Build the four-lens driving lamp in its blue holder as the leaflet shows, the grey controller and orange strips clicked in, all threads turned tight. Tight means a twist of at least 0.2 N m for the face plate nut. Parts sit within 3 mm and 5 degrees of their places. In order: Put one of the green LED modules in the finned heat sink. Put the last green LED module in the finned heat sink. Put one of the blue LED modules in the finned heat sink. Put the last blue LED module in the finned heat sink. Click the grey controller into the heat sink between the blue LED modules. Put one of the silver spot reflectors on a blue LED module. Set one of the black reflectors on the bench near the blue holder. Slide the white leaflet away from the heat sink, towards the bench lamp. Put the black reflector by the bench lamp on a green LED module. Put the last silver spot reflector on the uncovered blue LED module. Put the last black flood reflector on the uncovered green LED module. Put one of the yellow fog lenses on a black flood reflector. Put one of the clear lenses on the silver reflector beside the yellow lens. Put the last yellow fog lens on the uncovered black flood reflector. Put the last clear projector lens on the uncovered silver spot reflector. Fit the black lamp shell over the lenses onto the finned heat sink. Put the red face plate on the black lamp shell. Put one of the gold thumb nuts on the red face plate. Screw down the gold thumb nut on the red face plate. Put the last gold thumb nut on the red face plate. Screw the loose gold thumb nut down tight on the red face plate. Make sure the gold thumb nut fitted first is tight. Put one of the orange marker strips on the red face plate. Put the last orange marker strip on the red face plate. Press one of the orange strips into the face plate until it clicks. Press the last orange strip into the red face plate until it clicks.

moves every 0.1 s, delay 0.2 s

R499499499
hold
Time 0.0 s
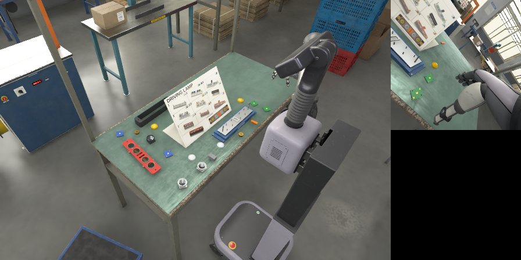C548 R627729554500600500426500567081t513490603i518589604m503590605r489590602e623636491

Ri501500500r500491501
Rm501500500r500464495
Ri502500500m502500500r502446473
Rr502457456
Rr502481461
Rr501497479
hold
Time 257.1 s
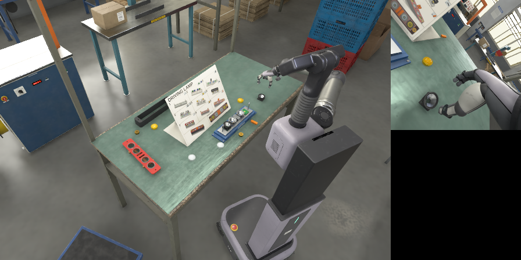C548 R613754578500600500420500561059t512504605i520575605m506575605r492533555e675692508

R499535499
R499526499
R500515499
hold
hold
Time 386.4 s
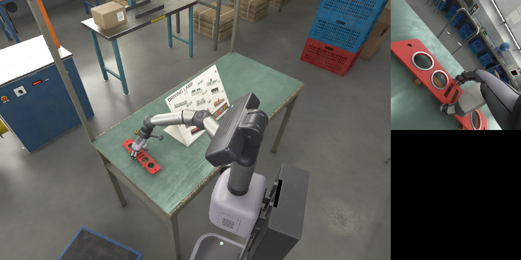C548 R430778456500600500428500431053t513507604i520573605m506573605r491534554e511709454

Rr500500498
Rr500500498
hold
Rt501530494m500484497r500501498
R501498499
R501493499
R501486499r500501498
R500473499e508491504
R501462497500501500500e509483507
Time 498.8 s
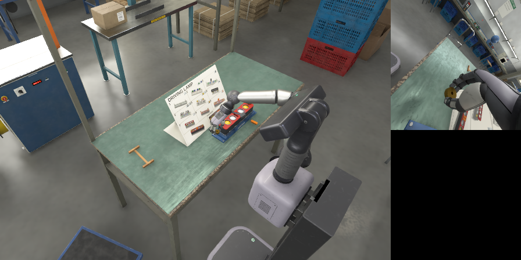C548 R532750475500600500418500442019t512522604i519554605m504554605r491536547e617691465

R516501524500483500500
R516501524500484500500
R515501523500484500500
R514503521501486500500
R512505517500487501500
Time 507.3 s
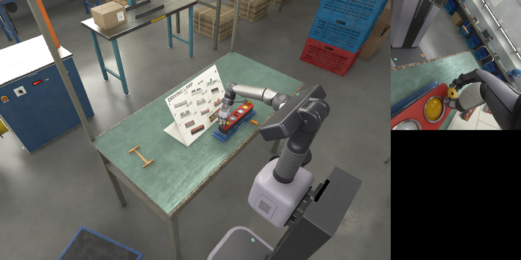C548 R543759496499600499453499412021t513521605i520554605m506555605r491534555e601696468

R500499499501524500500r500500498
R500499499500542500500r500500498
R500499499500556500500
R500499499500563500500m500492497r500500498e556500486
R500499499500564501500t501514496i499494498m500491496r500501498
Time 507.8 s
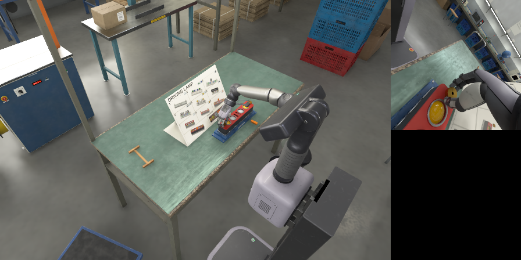C548 R543759496500600500427501431020t513522605i520554605m505555606r491534551e608695467

R499499500500559501500t501516496m500490496r500501498
R499499500500554501500t501516495i499493498m500489496r500501498
R499499500500548501500e520500491
R500499500501544501500m499489496r500501499
R500499500500543500500
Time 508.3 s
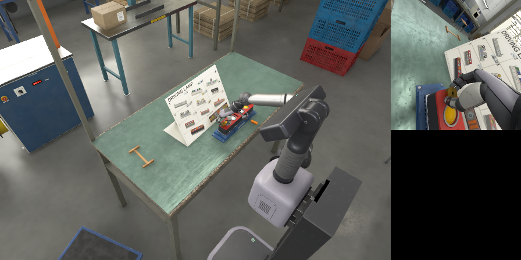C548 R542759496501600500401501513020t513522605i520554605m506555606r491535548e627695462

R500499500500543500500
R500499500500548500500
R500499500501553500500
R500499500501559500500
R500499500501564500500
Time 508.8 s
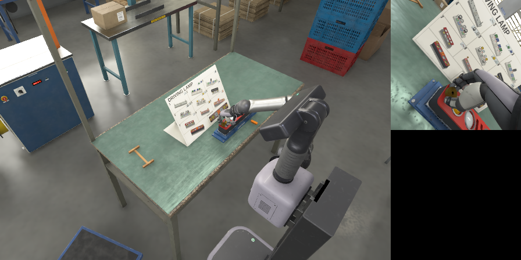C548 R542759496500600499430501571019t513523604i520554605m505555606r491536547e629693460

R501499500501567501500e446482511
R501499500501567501500t501513497i499494499m500491497r500501500
R501499500501559500500t500505499i500498500m500497499r500501500
R501498499501547500500t499500500i500501500m500501500r500499500
R500499499500520500500t500499500i500503500m500503500r500499500
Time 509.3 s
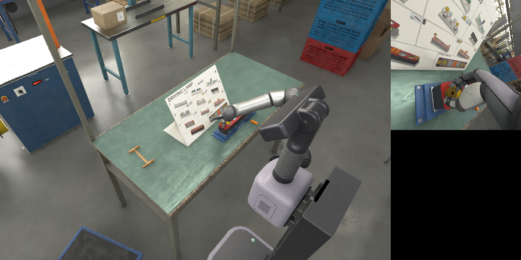C548 R542759497499600500517500599020t513522605i520554605m505554606r491536547e610685465

R500499499500491500500t500498500i500504500m500504500e508502500
R500499499500463500500t501497500i500505500m500505500
R500499499500446500500t501496500i500505500m500506500r500499503
R500499498500437500500i500504500r500499504e558516492
R499499497500434500500t500498500r500499505
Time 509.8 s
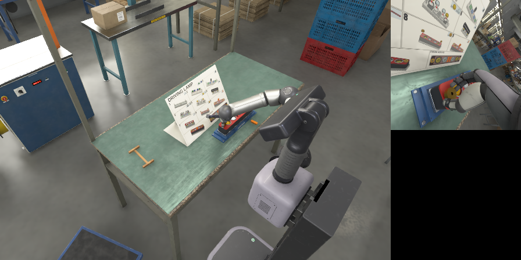C548 R543759497500600500521500598029t513518605i520559605m505559606r491535547e605684465

R499499497501436500500t499500500r500499505
R499499498501439501500i500501500r500500504
R499499498500446501500
R499499499500451501500
R499498500501456501500r500500501
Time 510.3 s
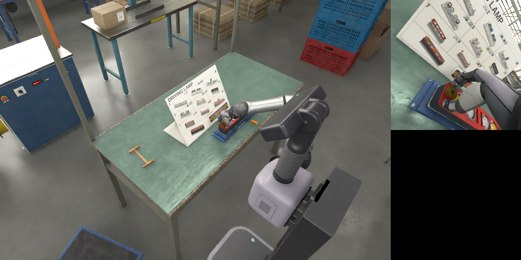C548 R543759496500600499433501574034t512516605i520562605m505563606r491534554e626691461

R499499500501458500500
R499499499501458500500
R499500499500456500500
R500499498500450500500
R500499498500444501500t500505500i500497500m500496500
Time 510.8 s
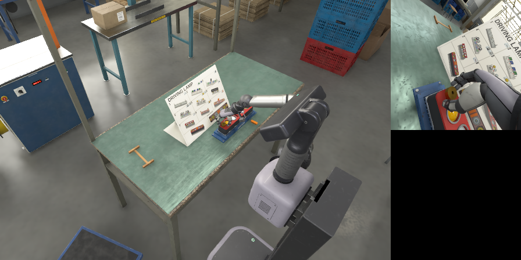C548 R543759496501600500402501518034t512516605i520563605m505563606r491534556e629693461

R499498498500439501500t500506500i500495500m500494500
R498498498499436501500t500506500i500495500e448504515
R498498498499442501500t500506500i500495500m500494500
R499499498499452501500t500505500i500495500m500499500
R500499498500470501500t500500499i500495500
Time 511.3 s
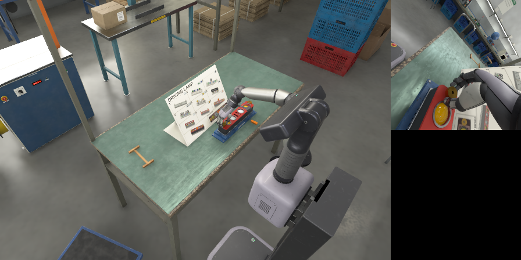C548 R543759496501600500422501438024t512522605i520558605m505558606r491534556e615694466

Rt499503499i500499500m501498499
Rt499510497i499498499m500495498r500500499
Rt500517496i499496498m500493497r500500497
Rt500520494i499493498m500492497
Rm500492497
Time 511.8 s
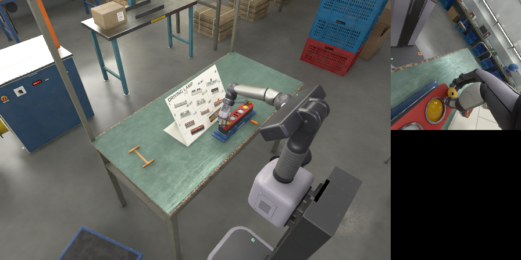C548 R543759496499600500447499415021t514522605i520555605m505556605r491534555e603696468

R498499498500510500500r500500498
R498499498500522500500r500500498
R499499499500539500500r500500498
R500500499501551499500
R500500499501558500500t500517495m499491497r500500498e551499487
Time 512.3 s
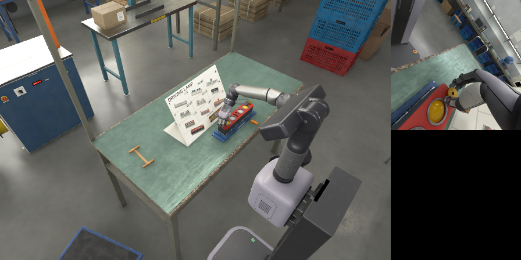C548 R543759496500600500435500424019t514523605i520554605m505556605r491534551e606695468

R499500500500558500500
R499500500500554501500
R499500500500549501500t501516495r500501498e527500489
R499500500500544501500
R500499501500540501500
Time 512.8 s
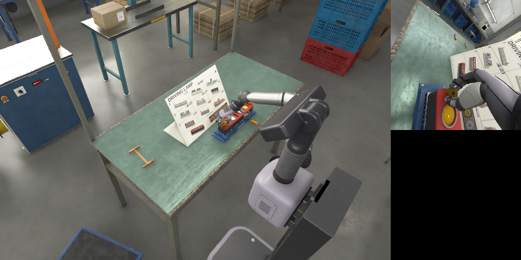C548 R542759496501600500400501495019t513524604i520554605m505556605r491534549e624694463

R500499501500538501500
R500500501500538500500r500501499e503495498
R500500501500540500500
R501500501500543500500
R501499501500548500500
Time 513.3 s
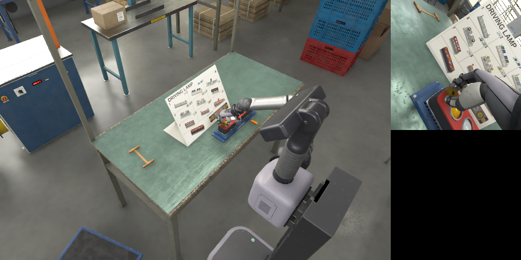C548 R542759496500600500414500552019t514524604i520554605m505556605r491536547e629692460

R501499501501553500500
R501500501501558500500
R501500501501561500500
R501499501500562500500
R502499501500561499500t499513496i499494498m500492497e445490506
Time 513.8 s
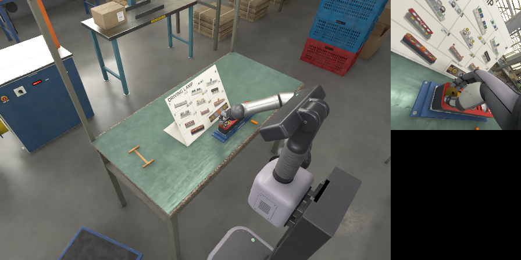C548 R542759496499600500473500596019t514524605i520554605m505556605r491536547e620686463

R502499500500554499500t499505499i500498499m500497499
R502499499500543499500t500501500i500501500m500501500
R502499498500517500500t500499499i500503500m500503500
R501499498500490500500t500499499i500504500m500504500
R500500499500463500500t500498499i500505500m500505500e532503499
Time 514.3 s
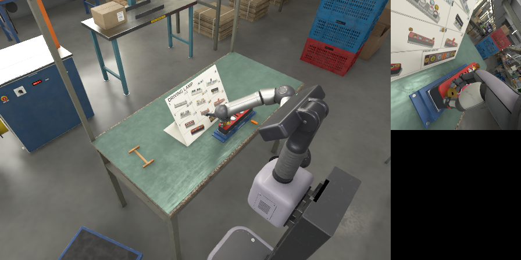C548 R542759497500600500549500587022t514521605i521555605m505556605r491536547e599682465

R500499499500446500500t499496500i500506500m500505500r500499503
R500499498500436500500t498496500r500499504
R499499497500433500500r500499504e560520491
R498500497500435500500t499499500r500499505
R498500498500438500500r500499504
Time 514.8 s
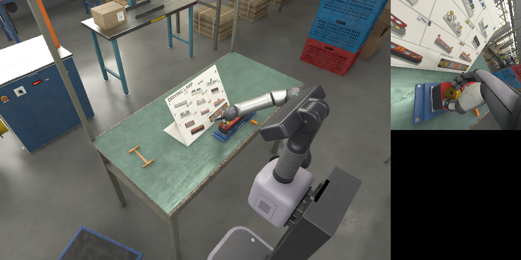C548 R543759497500600500488500599033t513516604i520562605m505562605r491535550e612683464

R499499499500444500500r500499504
R499499499500450501500r500500502
R499498499501455501500
R500499499501458501500
R500499500501459500500
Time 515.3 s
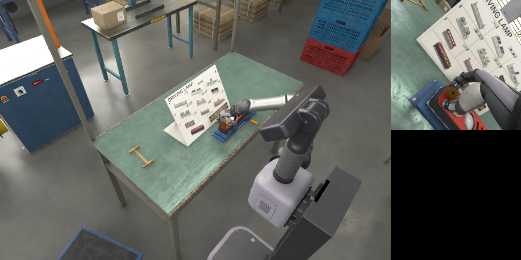C548 R542760496501600499417501556034t513515604i520562605m505562605r491534555e628690460

R500499499500457500500
R500499499500452500500
R499499498500446501500t500503500i499498500m501497500
R499499498500440501500t500505500i499496500m501495500
R498498498499437501500
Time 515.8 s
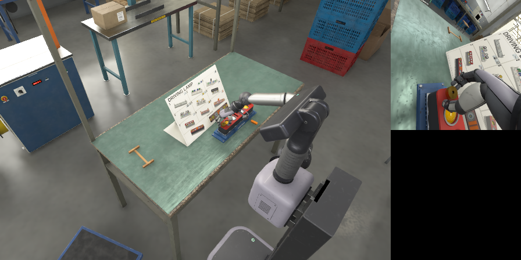C548 R543760496501600500400501494034t513515604i520562605m505562605r491534555e626693462

R498498498499442501500t500504500i500496500m500495500
R498498497499452501500t500504500i500496500m500501500
R500499497500470501500m500502500
R500499498t499499500i500496500
R500499499501495500500t499499500i500496500
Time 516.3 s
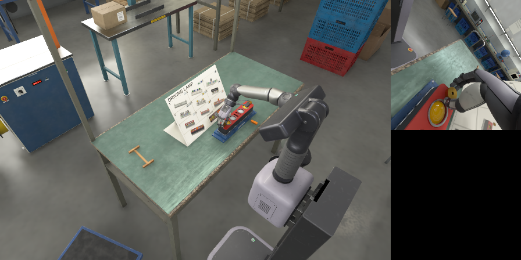C548 R543759496500600500436500423024t513520605i520556605m506558605r491534555e608694467

Ri500496500
Rt500503500i500501500m500499500
R500499499500502500500t500508498i500499499m499497499r500500499
R500499499500512500500t500509498i500498499m499496499r500500497
R499499499500525500500i500496499e525501497
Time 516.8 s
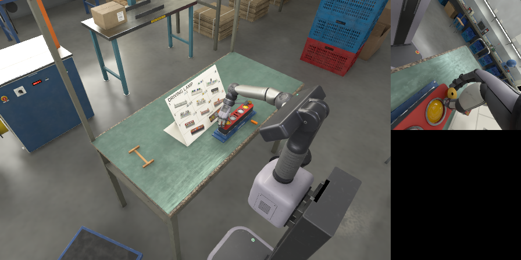C548 R543759496500600500443500418024t513520605i520554605m506559605r491534555e604694468

R499499499500542500500
R499499499500555500500t501508498i499496499m500498499r500500498
R499499499500561500500t502509498i499495499m500497499r500500498
R499499499500561500500t503511498i498494499r500500498
R499499499500555501500t503512498i498493498m500496499r500500498e532497487
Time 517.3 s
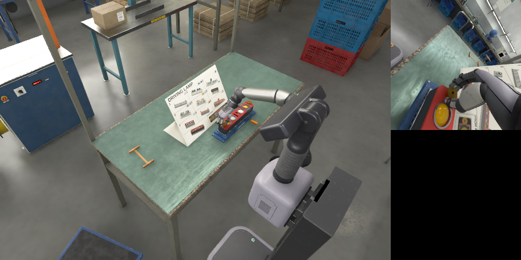C548 R543759496501600500410501457020t512522604i521554605m505556604r491534552e615694466

R499499499500549501500t503513497i498491498m500495499r500501498
R498499500500543501500t502514496i498490497m500494498r500501498e511494494
R499499500500539501500r500501498
R499499500500538501500t503514496
R499499500500538500500t502509498i499493498m500497499r500501499
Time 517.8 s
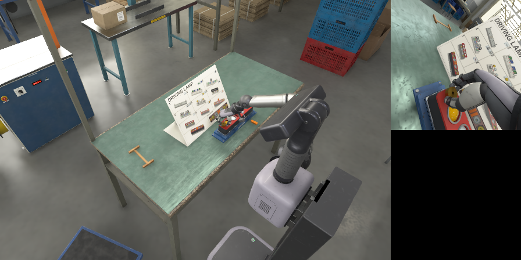C548 R542759496501600500405501532019t513523604i520554605m505556605r491535549e628692461

R500499500500543500500r500501499
R500499500501550500500
R500499501501558500500t503510498e469486508
R500499501501564500500t503512496i499492497m500496498
R500499501501567500500t502513496i498491497m500495498
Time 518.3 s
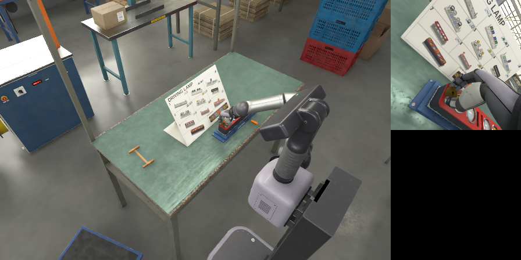C548 R542759496500600499442501582020t513523604i520554605m505556605r491536547e625687461

R500499500501568500500t501514496
R501499500501568500500t501515496e441494505
R501499499501567500500t501512497i499493498m500497499
R501499499501559500500t501505499i500497499m500499500
R501499499500547500500t500499500i500501500m500501500
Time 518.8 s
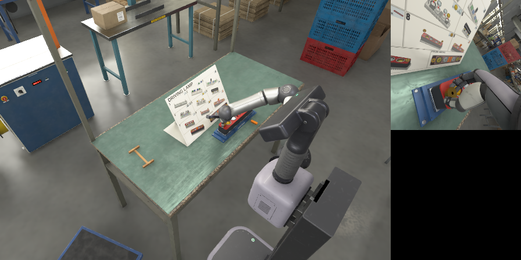C548 R542759497500600500537500593020t514522604i520554605m505555604r491536547e603680464

R501499499500520500500t500498500i500503500m500502500
R500499499500492500500t501497500i500504500m500504500e507499500
R500498499500465500500t501497500i500505500m500505500
R500498499500448500500t500497499i500506500r500499503e541496500
R500499498500439500500t499498500m500503501r500498505
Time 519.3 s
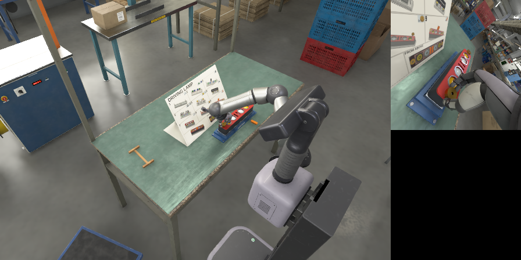C548 R543760497500600500569500572026t514518605i520557605m505558604r491536547e591681464

R499499497500435500500m501502501r500498506e558508498
R499499497500435500500r500499505
R499499498500435500500r500500504
R499500498500438501500m500501500
R499500498500440501500
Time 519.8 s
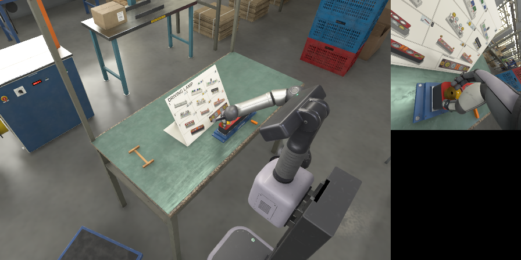C548 R543759496500600500486501599034t513516605i520562605m505562605r491534554e611682464

R499499498500447501500
R499499499501454501500e517510495
R499499500501461500500
R499499500501465500500
R499499499501465500500
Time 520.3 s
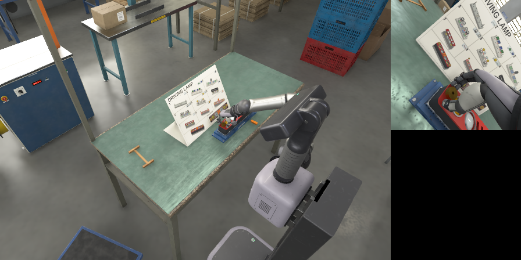C548 R542759496500600499418500558034t513516605i520562605m505563605r491534555e627688460

R499499499500463500500
R500499499500458500500
R500499499500453500500
R500499498500446501500
R499499498500441501500t500504500i500497500m500497500
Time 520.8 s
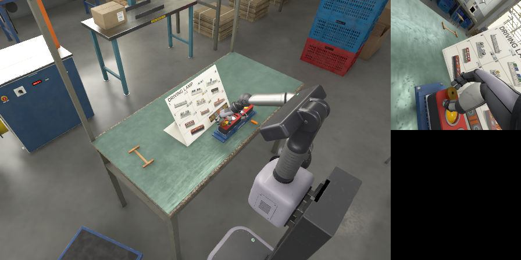C548 R543759496501600500400501506034t513516605i520562605m505563605r491534555e627692461

R499499498499437501500t500505500i500496500m500495500
R499498498500436501500t499505500i500496500
R499498498500443501500t499505500i500496500m500495500
R499499498500454500500t500505500i500496500m500495500
R500499498500471500500t500500499i500496500m500495500
